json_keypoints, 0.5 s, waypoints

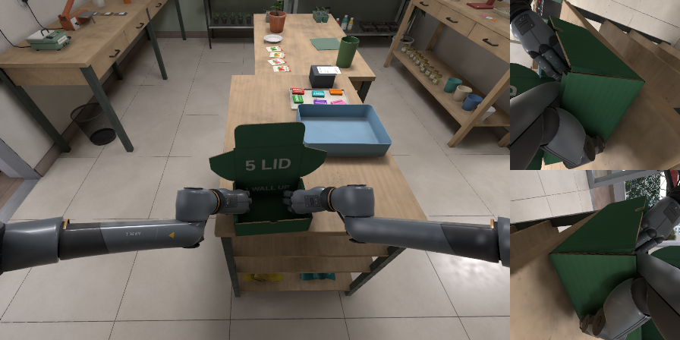R 548 -139 805, 66 1 -76, -10 99 -7, 23, tips 17 27 124, 25 66 124, 6 67 125, -14 67 121. L 535 64 805, 56 12 -82, -12 99 7, 4, tips 16 -39 121, 25 -60 123, 6 -60 123, -14 -60 121. Base. Head 0 49. Camera 126 2 1437, 66 0 -75, 0 -100 0
{"right": {"points": [469.8, -140.8, 895.3, 550.5, -160.8, 806.1, 546.4, -117.6, 803.3], "thumb": [17.0, 26.6, 123.8], "index": [25.3, 66.0, 124.2], "middle": [5.6, 67.0, 125.0], "ring": [-14.3, 66.7, 121.1]}, "left": {"points": [467.1, 49.4, 903.2, 533.4, 76.2, 806.1, 536.2, 52.3, 804.5], "thumb": [16.3, -39.4, 121.4], "index": [24.7, -59.6, 123.4], "middle": [5.6, -60.5, 122.9], "ring": [-13.8, -60.3, 120.9]}, "base": [0.0, 0.0, 0.000], "head": [0.000, 0.850]}

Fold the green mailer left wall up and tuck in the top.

{"right": {"points": [469.1, -143.7, 885.3, 552.0, -162.3, 797.9, 547.8, -120.5, 795.3], "thumb": [17.4, 27.9, 123.7], "index": [25.4, 66.1, 124.2], "middle": [5.6, 66.9, 125.1], "ring": [-14.2, 66.6, 121.0]}, "left": {"points": [458.2, 52.8, 900.5, 533.3, 79.9, 810.1, 536.2, 55.6, 808.5], "thumb": [15.6, -39.2, 121.6], "index": [24.7, -60.9, 123.7], "middle": [5.6, -61.7, 123.1], "ring": [-13.7, -60.9, 120.9]}, "base": [0.0, 0.0, -0.001]}
